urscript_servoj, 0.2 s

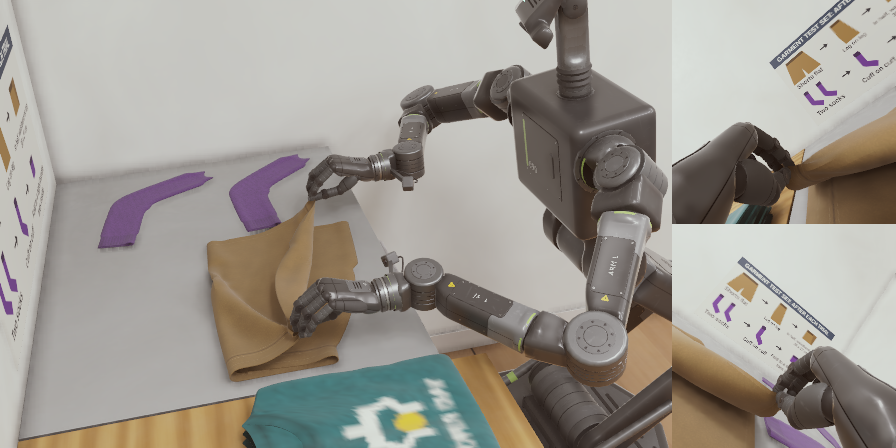R joints 49 61 -63 134 -24 -69 87, 524 -221 889, 76 -2 -65, 65 -2 76, 0, tips 16 50 120, 23 58 126, 4 54 124, -13 51 122, -28 53 109. L joints 56 47 -58 108 -16 -51 78, 651 205 877, 74 -2 -67, -67 2 -74, 0, tips 14 -51 120, 22 -59 126, 5 -58 125, -12 -52 122, -27 -54 109. Torso joints 190. Base. Camera 843 1351 1746, -19 -84 -50, -97 25 -5
servoj([0.8600, 1.0701, -1.1082, 2.3460, -0.4156, -1.2045, 1.5101]) # right
rq_move(255) # right
set_thumb([0.016, 0.050, 0.120]) # right
set_index([0.023, 0.058, 0.126]) # right
set_middle([0.004, 0.054, 0.124]) # right
set_ring([-0.013, 0.051, 0.122]) # right
set_little([-0.028, 0.053, 0.109]) # right
servoj([0.9704, 0.8220, -1.0164, 1.8840, -0.2811, -0.8836, 1.3684]) # left
rq_move(255) # left
set_thumb([0.014, -0.051, 0.120]) # left
set_index([0.022, -0.059, 0.126]) # left
set_middle([0.005, -0.058, 0.125]) # left
set_ring([-0.012, -0.052, 0.122]) # left
set_little([-0.027, -0.054, 0.109]) # left
set_torso([0.190])
set_base([0.000, 0.000, 0.0000])

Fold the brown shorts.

servoj([0.8051, 1.0763, -1.1264, 2.3587, -0.5259, -1.2139, 1.5574]) # right
set_thumb([0.021, 0.081, 0.099]) # right
set_index([0.019, 0.032, 0.113]) # right
set_middle([0.005, 0.044, 0.119]) # right
set_little([-0.027, 0.053, 0.109]) # right
servoj([0.9555, 0.8323, -1.0337, 1.8942, -0.3368, -0.8849, 1.4111]) # left
set_thumb([0.021, -0.079, 0.099]) # left
set_index([0.019, -0.033, 0.113]) # left
set_middle([0.005, -0.046, 0.119]) # left
